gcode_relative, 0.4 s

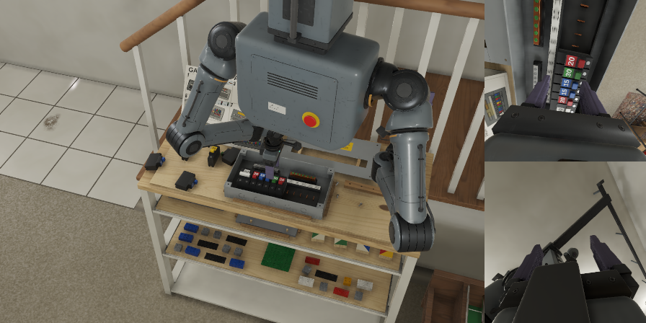R 240 -246 637, 38 1 92, 73 61 -31, 94. L 200 191 126, 0 0 -100, -98 -19 0, 58. Base. Camera -1054 -428 1625, 59 36 -72, 49 -87 -3

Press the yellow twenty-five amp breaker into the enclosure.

T2 G91 G1 X11.4 Y109.6 Z1.7
